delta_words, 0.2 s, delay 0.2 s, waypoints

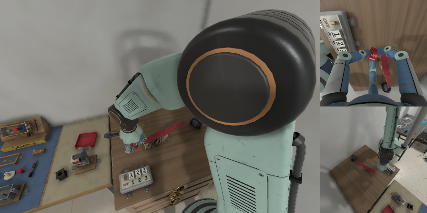R -120 547 310, -1 100 8, 27 -8 96, 22, tips 0 -17 144, 18 8 145, -18 8 145. Base. Camera 672, 0 70 72, 100 0 0

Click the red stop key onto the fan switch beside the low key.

R left 23 down 10 near 71 cw 32 close 15t500504498i485496493m516496493 B500500500
